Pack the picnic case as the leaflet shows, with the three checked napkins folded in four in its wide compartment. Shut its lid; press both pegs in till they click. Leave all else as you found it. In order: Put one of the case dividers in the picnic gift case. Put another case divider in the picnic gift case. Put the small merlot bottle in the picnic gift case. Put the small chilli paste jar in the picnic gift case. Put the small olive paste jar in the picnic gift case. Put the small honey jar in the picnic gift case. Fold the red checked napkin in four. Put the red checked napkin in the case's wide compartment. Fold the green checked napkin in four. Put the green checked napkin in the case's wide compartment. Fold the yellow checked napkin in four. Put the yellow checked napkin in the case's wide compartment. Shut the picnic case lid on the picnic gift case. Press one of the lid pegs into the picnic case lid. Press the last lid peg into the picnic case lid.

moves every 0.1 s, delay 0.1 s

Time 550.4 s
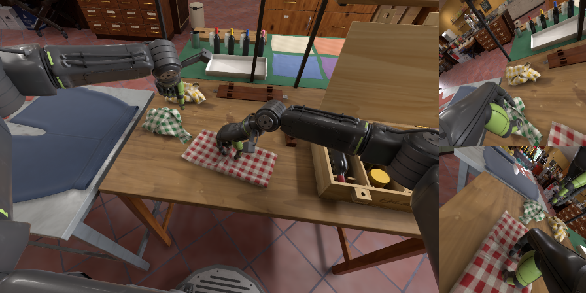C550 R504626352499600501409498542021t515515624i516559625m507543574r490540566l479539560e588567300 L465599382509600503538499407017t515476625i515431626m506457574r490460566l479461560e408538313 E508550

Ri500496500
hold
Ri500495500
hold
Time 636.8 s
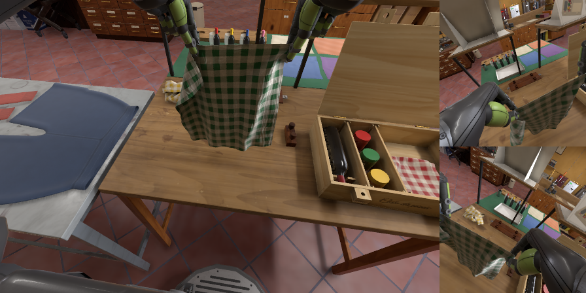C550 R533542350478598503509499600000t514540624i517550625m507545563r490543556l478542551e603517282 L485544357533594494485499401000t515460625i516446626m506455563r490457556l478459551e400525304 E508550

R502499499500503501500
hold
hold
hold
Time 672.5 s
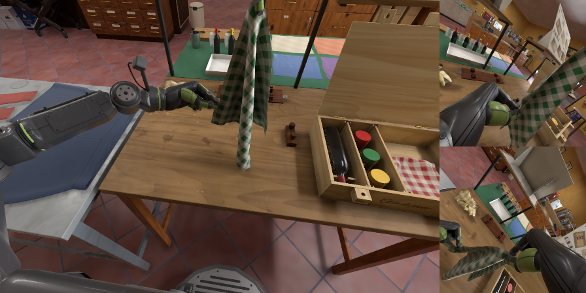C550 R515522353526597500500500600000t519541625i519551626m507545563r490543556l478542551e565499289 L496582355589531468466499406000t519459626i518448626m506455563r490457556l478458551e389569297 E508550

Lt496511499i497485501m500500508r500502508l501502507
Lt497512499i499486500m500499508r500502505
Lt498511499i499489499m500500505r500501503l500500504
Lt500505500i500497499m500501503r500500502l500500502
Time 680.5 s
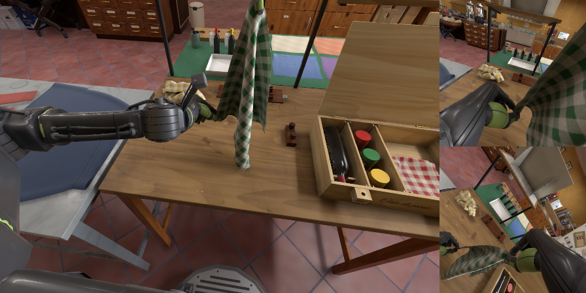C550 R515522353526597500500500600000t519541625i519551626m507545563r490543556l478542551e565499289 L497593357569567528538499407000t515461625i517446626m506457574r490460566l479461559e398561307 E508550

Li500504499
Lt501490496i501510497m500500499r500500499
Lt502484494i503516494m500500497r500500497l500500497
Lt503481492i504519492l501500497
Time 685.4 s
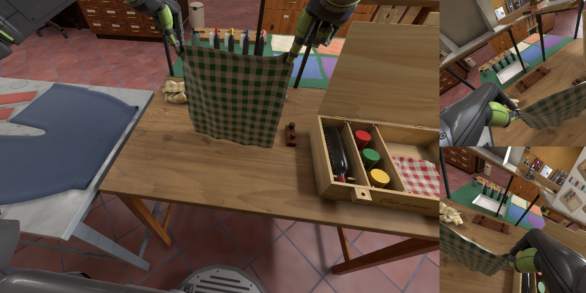C550 R537547354483598506536500593000t520542625i519551626m507545563r490543556l478542551e599515284 L472554381520598493467500406000t514460625i517448626m507455563r490457556l478458551e404531309 E508550

R502505498501502502500 L501495500501503503500
L500497500
hold
hold
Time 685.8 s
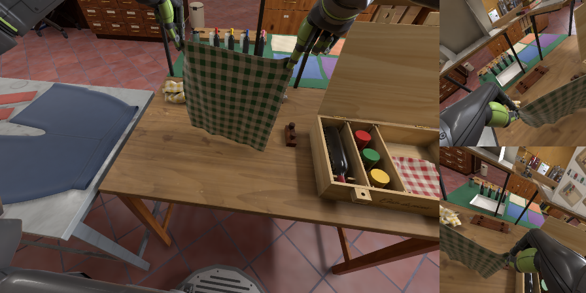C550 R538549354481598508539500592000t520542625i519551626m507545563r490543556l478542551e600516284 L472552382515599494462500408000t514460625i517448626m507455563r490457556l478458551e406530310 E508550

hold
hold
hold
hold
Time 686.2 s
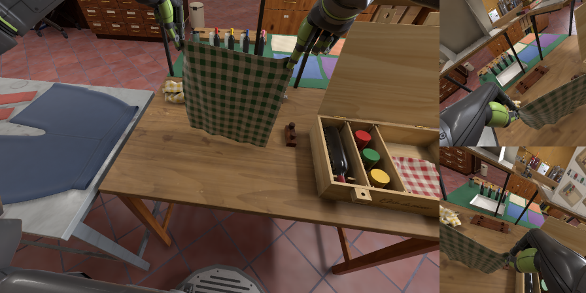C550 R538549354481598508539500592000t520542625i519551626m507545563r490543556l478542551e600516284 L472552382515599494462500408000t514460625i517448626m507455563r490457556l478458551e406530310 E508550

hold
hold
R500503498 L500502497
R499507496 L499507495
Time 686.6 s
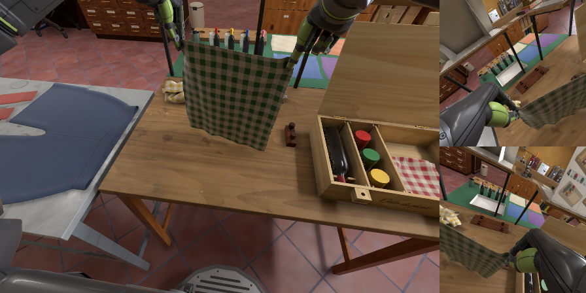C550 R538549354481598508539500592000t520542625i519551626m507545563r490543556l478542551e600516284 L472552382515599494462500408000t514460625i517448626m507455563r490457556l478458551e406530310 E508550

R498511493 L497511493
R497513491 L496513492
R496515489499500500500e503502499 L496515489
R496516487 L496516487499500500500
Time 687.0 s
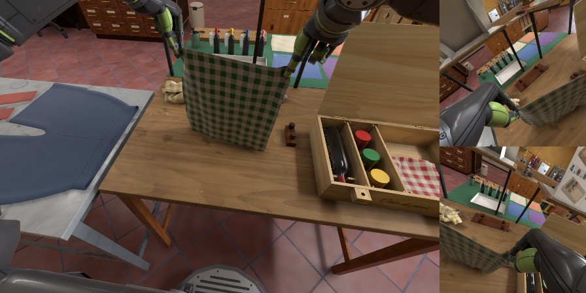C550 R537554351481598508539500592000t520542625i519551626m507545563r490543556l478542551e602518284 L471556379515599494462500408000t514460625i517448626m507455563r490457556l478458551e402532308 E508550

R495515485499500501500 L494515485498500501500
R494515484498500501500 L494514485498500501500
R494513484498500501500 L494513484e489502492
R494513483498500501500 L494513484498500500500e488503491
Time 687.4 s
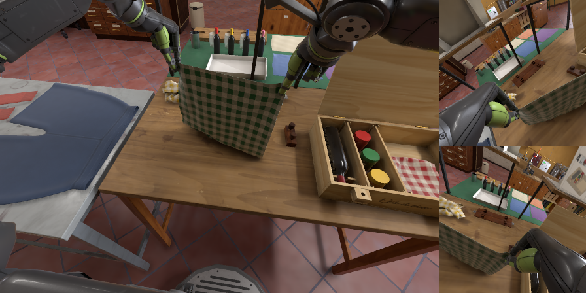C550 R534561346480598506539502592000t520542625i519551626m507545563r490543556l478542551e603519284 L469564374514599492462498408000t514460625i517448626m507455563r490457556l478458551e397536305 E508550

R493513483 L494512483498500501500
R493513484498500501500 L494513484498501501500
R494514485 L494514485
R495515485498500501500 L495515486498500501500
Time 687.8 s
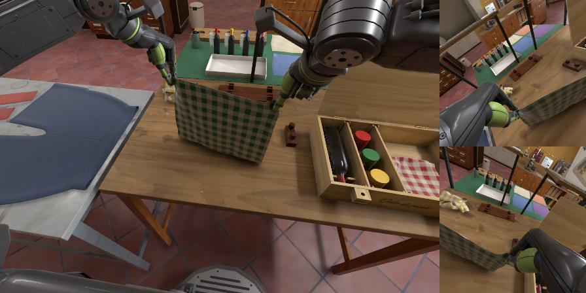C550 R531568339479598504539505592000t520542625i519551626m507545563r490543556l478542551e603521284 L466570367514598489462495408000t514460625i517448626m507455563r490457556l478458551e392538301 E508550

R495515485498500501500 L495515485498500501500
R495515485498500501500 L495515485498500501500
R494515485498500501500e498503503 L495515486498500501500
R494515486498500501500e497502503 L494515486498500501500
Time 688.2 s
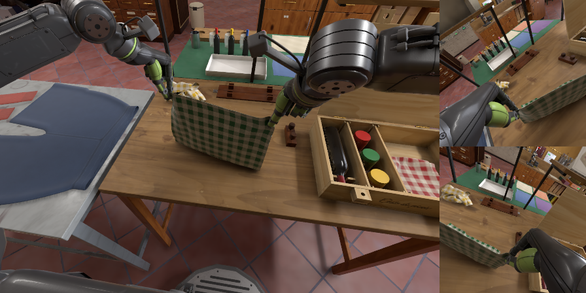C550 R529575333478598501539508592000t520542625i519552626m507545563r490543556l478542551e603523285 L463577361513598487462492408000t514460625i517448626m507455563r490457556l478458551e388541298 E508550

R495515486 L494515486498500501500
R495516486498500501500 L495516486498500501500
R495516486 L496516487498500501500
R495516486498500501500 L496516487498500501500
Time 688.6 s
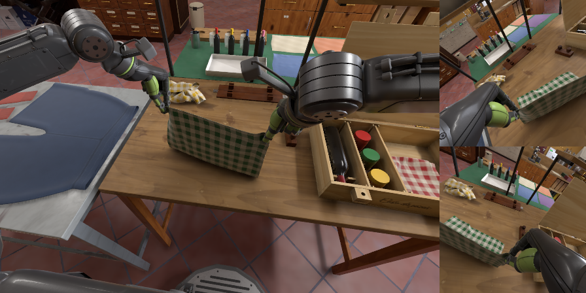C550 R526582327477597499539511591000t520542625i519552626m507545563r490543556l478542551e603525287 L461584355511598484462489408000t514460625i517448626m507455563r490457556l478458551e385543295 E508550

R495516486498500501500 L495516486498500501500
R495516486498500501500 L495516486498500501500
R495516487498500501500 L495516487498500501500
R496516487 L495516487
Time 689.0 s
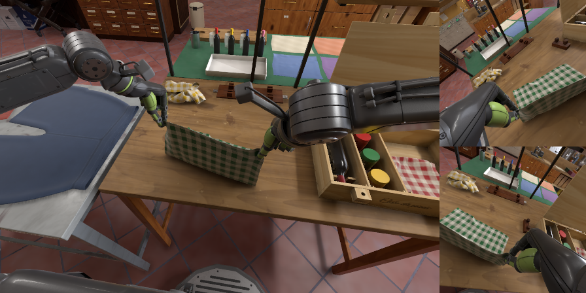C550 R524589321475597496539514591000t520542625i519552626m507545563r490543556l478542551e601528289 L458592349510598481462486409000t514460625i517448626m507455563r490457556l478458551e382546291 E508550

R496515488498500500500e496504505 L497514489499500501500e494501495
R497512490 L497511491499500501500
R498509493499500501500 L498508493
R499506494 L499506494499500500500
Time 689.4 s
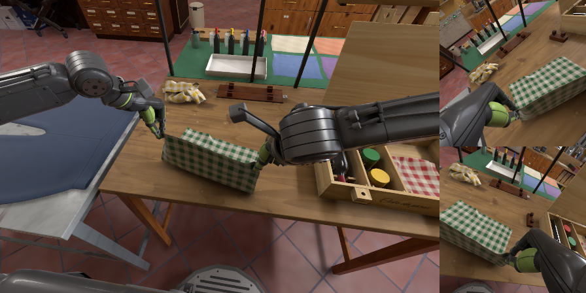C550 R522596317475597493539516591000t520542625i519552626m507545563r490543556l478542551e599530292 L456598345509597479462484409000t514460625i517448626m507455563r490457556l478458551e380547288 E508550

hold
hold
hold
hold
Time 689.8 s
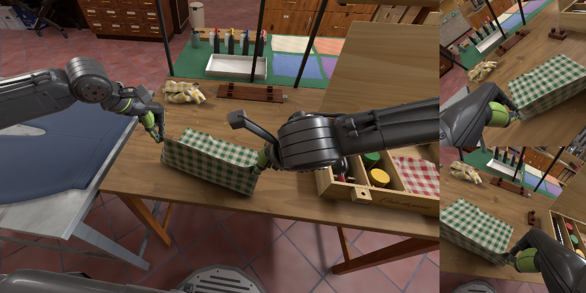C550 R521598315474596493539517591000t520542625i519552626m507545563r490543556l478542551e599532292 L456600343509597478462483409000t514460625i517448626m507455563r490457556l478458551e379548288 E508550

hold
hold
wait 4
R501497501499500500500 L501497501
R501495504 L501494504499500501500
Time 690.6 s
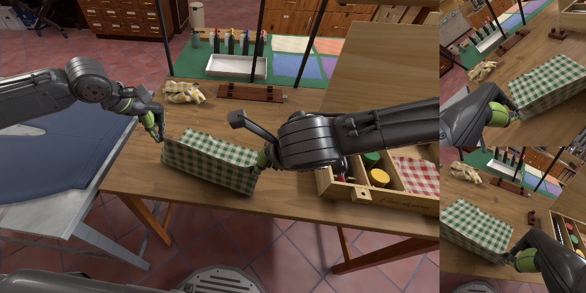C550 R521598316474596493539517591000t520542625i519552626m507545563r490543556l478542551e599532292 L456600343509597478462483409000t514460625i517448626m507455563r490457556l478458551e379548288 E508550

R502493508498500501500 L502492508498500501500
R503494511497500502500 L503493511497501501500
R504498514 L504497514498501501500
R505503515499500501500 L504502515498500501500
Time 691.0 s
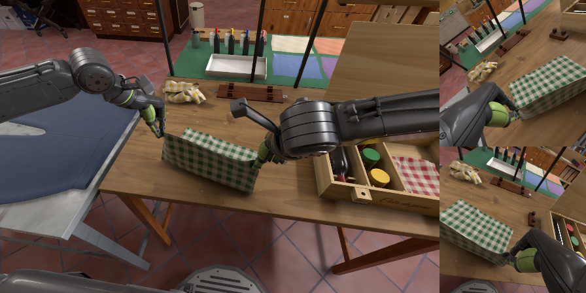C550 R522596319473596490539521590000t520542625i519552626m507545563r490543556l478542551e600531291 L456598347508597475462480410000t514460625i517448626m507455563r490457556l478458551e381547291 E508550

R505507514499500501500 L504506514
R505510512498501500500 L505509513499500501500
R505511511 L505511512
R505512511499500501500 L505511511499500501500
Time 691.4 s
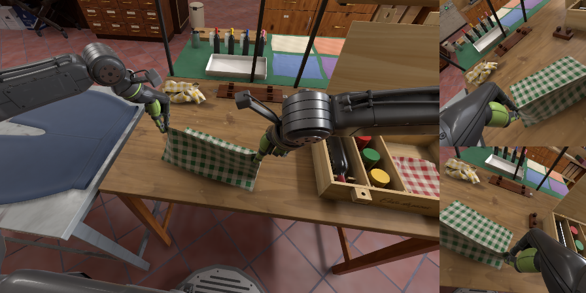C550 R523598325472595487539523589000t520542625i519552626m507545563r490543556l478542551e601534291 L458600353506596472462477410000t514460625i517448626m507455563r490457556l478458551e386547296 E508550

R505512510e503506500 L505511511
R506512510499500501500 L506512511
R506512511 L505511511499500500500
R505511511 L505511511
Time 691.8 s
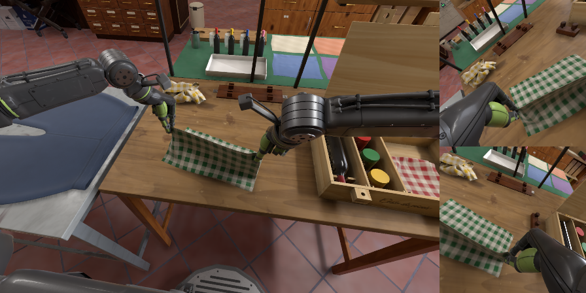C550 R525604331471595486538525589000t520542625i518552626m507545563r490543556l478542551e602538292 L460606359506596471462475411000t514460625i517448626m507455563r490457556l478458551e390549301 E508550

R505510511500500500500 L505511512
R505511511 L505510511
R505511512 L505510511
R505511511 L505510512
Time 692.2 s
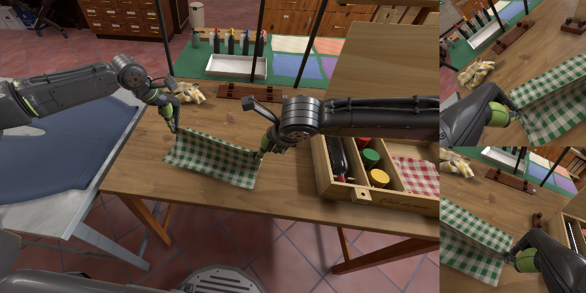C550 R527610336471595485538526589000t520542625i518552626m507545563r490543556l478542551e602541292 L462612364506595470462474411000t514460625i517448626m507455563r490457556l478458551e394552304 E508550

R505511511 L505511512
R505511511 L505511511
R505509509 L505509510e511501508
R504508507 L504507508
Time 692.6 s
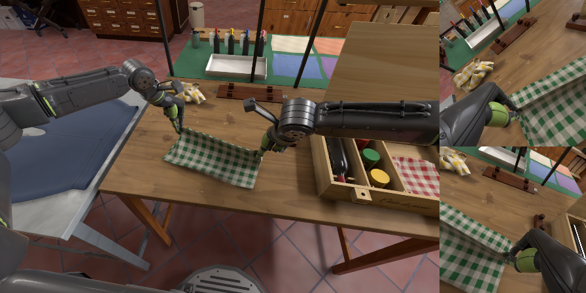C550 R529615342471595485538526589000t520542625i518552626m507545563r490543556l478542551e601545293 L464617370506595470462474411000t514460625i517448626m507455563r490457556l478458551e398554308 E508550

R503506505 L503505505
R502504503 L502503503
R502501502 L501501501
Re498496501
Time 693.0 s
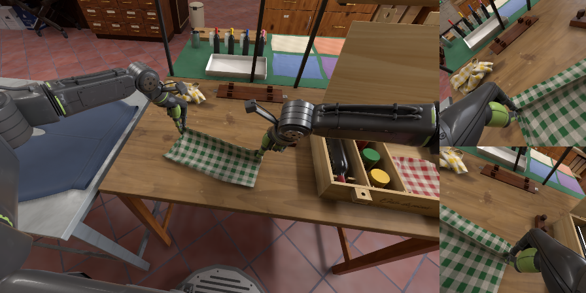C550 R530618344471595485538526589000t520542625i518552626m507545563r490543556l478542551e601546293 L465620373506595470462475411000t514460625i517448626m507455563r490457556l478458551e401554310 E508550

hold
L500498499
hold
hold
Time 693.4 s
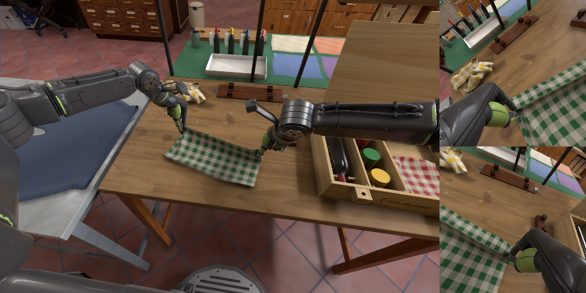C550 R530618345471595485538526589000t520542625i518552626m507545563r490543556l478542551e600545294 L465619373506595470462475411000t514460625i517448626m507455563r490457556l478458551e401554310 E508550

R500499499
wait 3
R501500500 L501500500499500501500
R502502501499500500500 L502502501
R502504503 L503504503
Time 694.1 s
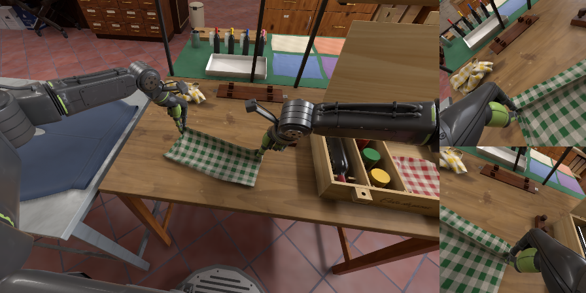C550 R531618345471595485538526589000t520542625i518552626m507545563r490543556l478542551e600545294 L465620373505595470462474411000t514460625i517448626m507455563r490457556l478458551e402554310 E508550

R503505504499500501500 L502505504499500500500
R503505504 L503505504
R503505504499500500500 L503505505499500501500
R503505505499500500500 L503505505
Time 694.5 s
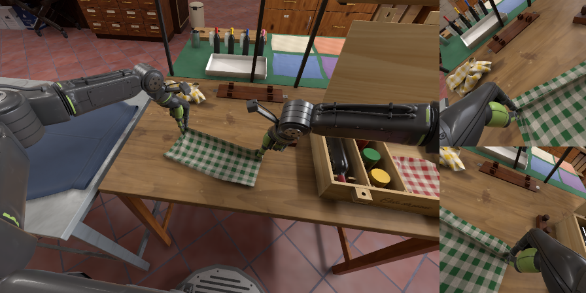C550 R531620347470594484538527588000t520542625i518552626m507545563r490543556l478542551e600547294 L466623375505595468462472412000t514460625i517448626m507455563r490457556l478458551e404556312 E508550

R503505504499500501500 L503505504
R502504503 L502503503500499500500
R501502501 L501501502
hold
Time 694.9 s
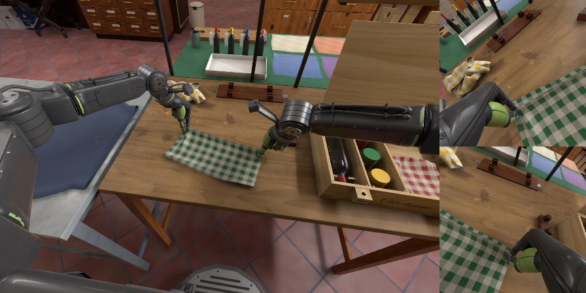C550 R532623349470594482538529588000t520542625i518552626m507545563r490543556l478542551e600548294 L467625377504594468463471412000t514460625i517448626m507455563r490457556l478458551e407557313 E508550

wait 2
Rt497515494i501482493m500500501r500499500 Lt503482493i503516493
Rt496506496i500491496m500499505r500500503l500500502 Lt502492496i501506497m500501504r500501504l500501501
Rt495493499i498505499m500498508r500496506l501497505 Lt501504499i499493500m500502508r500502508l501502505
Rt495489500i497514501m500500506r500498509l501498507 Lt502509500i499489500m500500507r500502506l501502508
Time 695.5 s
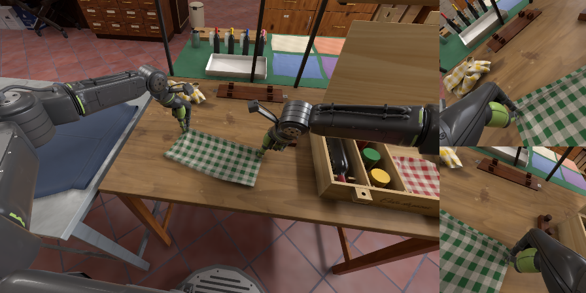C550 R532623349470594482538529588000t520541625i518552626m507545564r490543557l478542551e599549294 L467625378504595468463471412000t514460625i516448626m507456564r490458557l478458551e408557314 E508550

Rt496489500i497512500m500500506 Lt502510500i499488500m500500505
Rm500500505r500500504l500500503 Li499492500r500500502
Rt500498500i500501499l500500502 Lt500502500i500497500m500500502
Lm500500502r500500502
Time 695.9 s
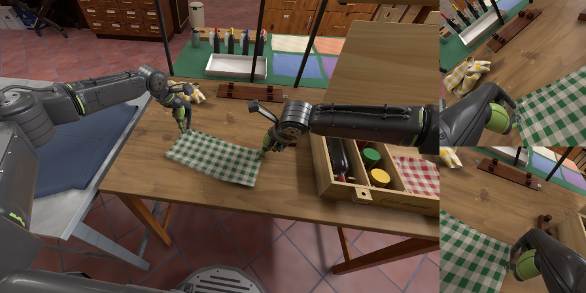C550 R532623349470594482538529588009t515530625i515564626m507544573r490541565l479539558e599549294 L467625378504595468463471412008t515470624i516437625m507456572r490460563l479461559e408557314 E508550

Li500501500r500500502
Lm500500502
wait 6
R502499501t500489500i499511500 L501499500t500509500i500491500
R503498502t500487500i499513500 L501498502
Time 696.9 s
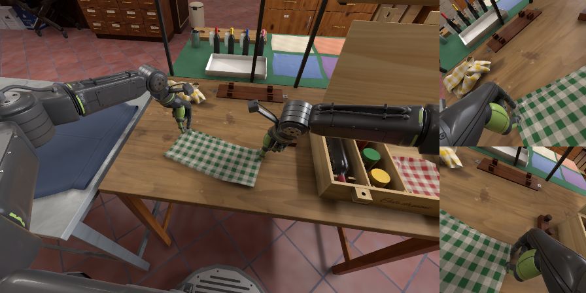C550 R532623349470594482538529588008t515530625i516563625m507544575r490540566l479539560e599549294 L467625378504595468463471412008t515470625i516437625m507456574r491459566l479460559e408557314 E508550

R504496504 L502496504499500500500
R505494505 L502494506i499497500
R504492504 L501491506
R503489504 L501489505
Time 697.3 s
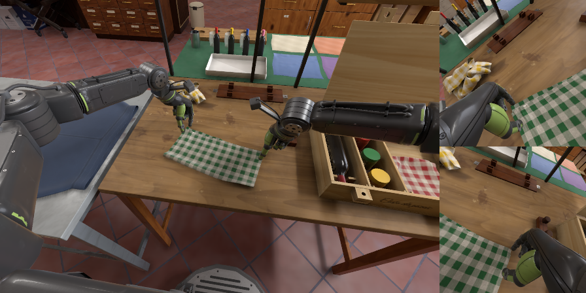C550 R534622351470594482538529588027t515518625i515576625m507544575r490540566l479539560e600548294 L467624380504594467463471412021t515478625i515428625m507456575r491459566l479460559e410557315 E508550

R503484504 L501485505
R503480503 L501480505501500500500
R501480502501497499500 L501478506504499500500
R500481500503494498500 L501479507507498500500
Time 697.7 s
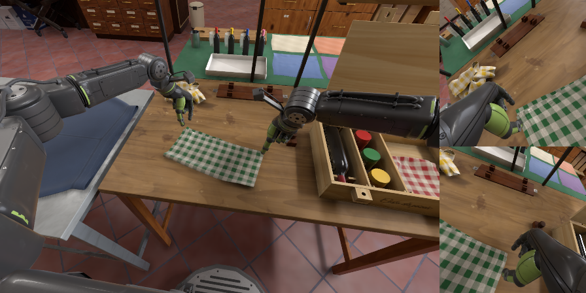C550 R535615353470594482538529588027t515517625i515576625m507544575r490540566l479539560e600545293 L468618382504594467463471412022t515478625i515428625m507456575r491459566l479460559e411555315 E508550

R499482499505491497500e501487498 L498479508510497499500e492488498
R498482499507489496500e502488497 L496478509513495499500
R497483498508488496500 L493479512514495499500
R497484498507488496500 L492480513513495499500
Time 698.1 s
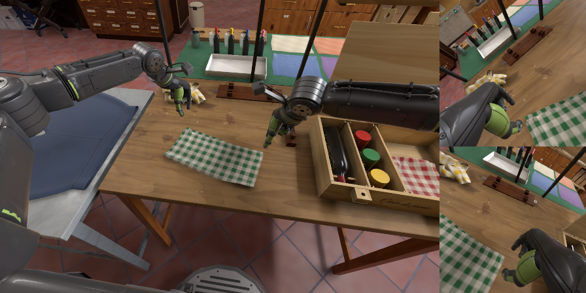C550 R535608353476596486527521594027t515517625i515576625m507544575r490540566l479539560e601541292 L467609387506598482467485407022t515478625i515428625m507456575r491459566l479460559e408551314 E508550

R497483498507488496500 L491478515514495499500
R497484497507488496500 L489478517514495499500
R496485496507488496500 L487478519514495499500
R495486497507488496500 L486479519514496499500
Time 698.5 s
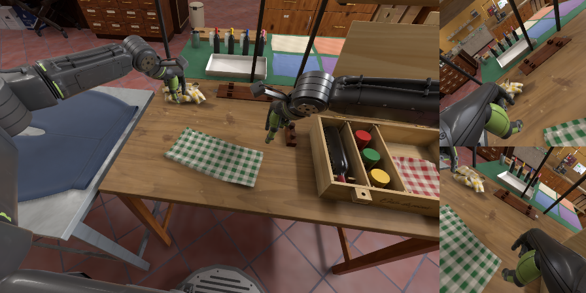C550 R534601353484598493511509599027t515517625i515576625m507544575r490540566l479539560e603538290 L463601395508600503474505403022t515478625i515428625m507456575r491459566l479460559e403548311 E508550

R496490497506491497500 L489484515510497499500
R498493497504495498500 L493489510506498499500
L498494504504499500500
R501498499500499500500
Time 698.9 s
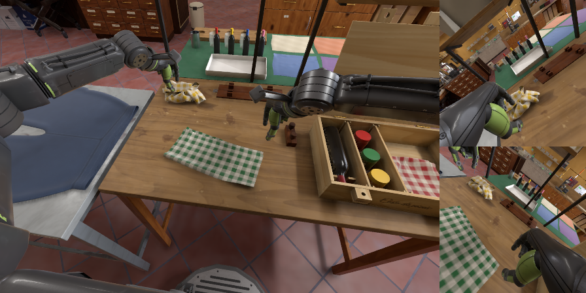C550 R532597352490599500497500600027t515517625i515576625m507544575r490540566l479539560e604536289 L458594403509598518479520404022t515478625i515428625m507456575r491459566l479460559e401548310 E508550

hold
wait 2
L500499499
R497500499500499500500t500497500i500503500
R493500499500495500500
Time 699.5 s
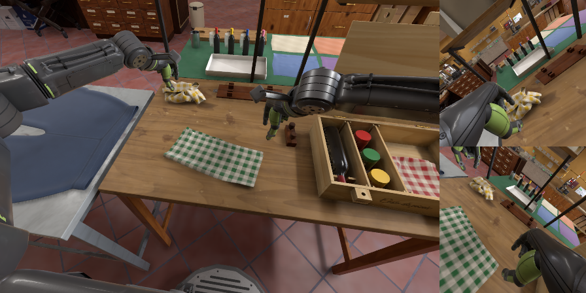C550 R532597352490599500496500600027t515517625i515576625m507544575r490540566l479539560e604536289 L458593403509598520479521404022t515478625i515428625m507456575r491459566l479460559e401548310 E508550

R486501499501490499500e492498506
R479502500501486499500
R476503500500484499500
R476504500500483499500
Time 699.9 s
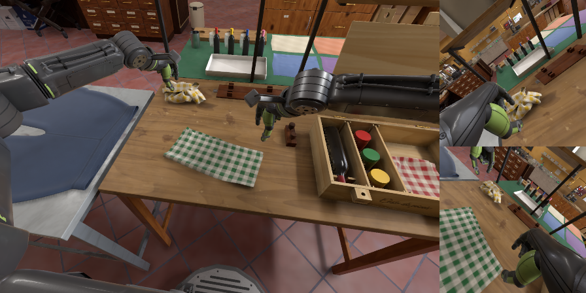C550 R526598352491600499483500599032t515515625i515579625m507544575r490540566l479539560e601536291 L458594403509598520479521404022t515478625i515428625m507456575r491459566l479460559e401548310 E508550

R476504499501482499500
R477505499501482499500
R479506499501483499500
R480507499501482499500
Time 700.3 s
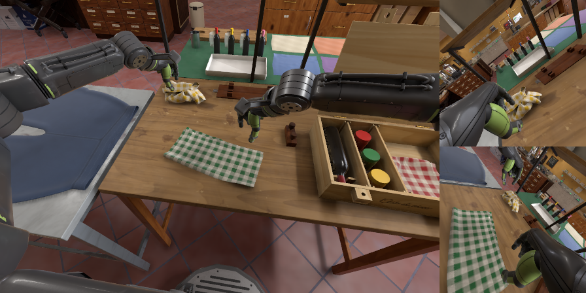C550 R516600353494600497458500591032t515515625i515579625m507544575r490540566l479539560e596538295 L458594403509598520479521404022t515478625i515428625m507456575r491459566l479460559e401548310 E508550

R481507499501482499500e488505508
R481507499502483500500
R480508498502483500500
R481510498501483500500
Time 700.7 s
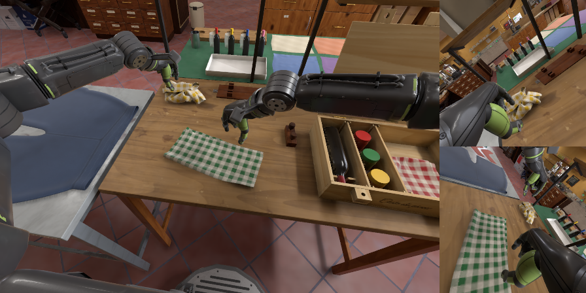C550 R507604353496600498435499576032t515515625i515579625m507544575r490540566l479539560e591541299 L458594403509598520479521404022t515478625i515428625m507456575r491459566l479460559e401548310 E508550

R482511499502482500500
R484512499502482500500
R486514498502483500500
R489516498502483499500
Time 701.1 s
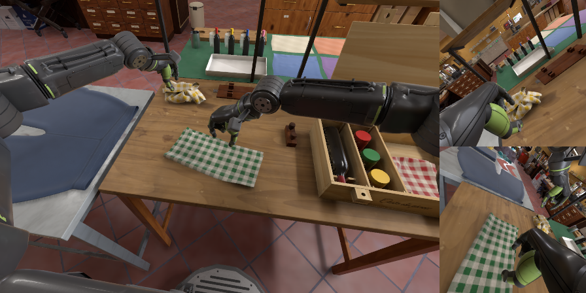C550 R499609353497600499417498556032t515515625i515579625m507544575r490540566l479539560e585547302 L458594403509598520479521404022t515478625i515428625m507456575r491459566l479460559e401548310 E508550

R492519499501486499500
R494525499501492500500e490518503
R496525499
R499517499
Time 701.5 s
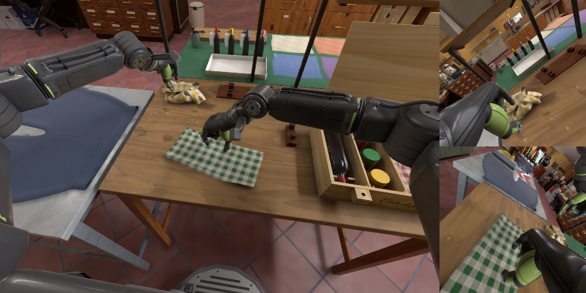C550 R494618353498600500408498539032t515515625i515579625m507544575r490540566l479539560e580555304 L458594403509598520479521404022t515478625i515428625m507456575r491459566l479460559e401548310 E508550

R500509499
hold
hold
hold
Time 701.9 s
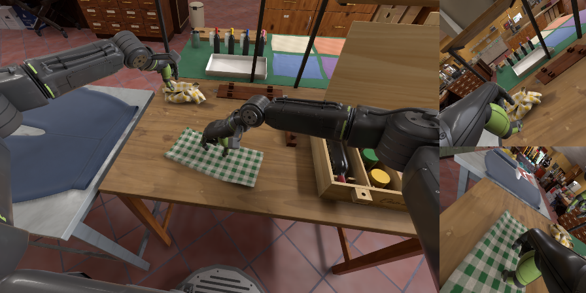C550 R494624353498600501408498538032t515515625i515579625m507544575r490540566l479539560e579558304 L458594403509598520479521404022t515478625i515428625m507456575r491459566l479460559e401548310 E508550

hold
R500500499
R500501499
R501502498
R501502498
R501502499
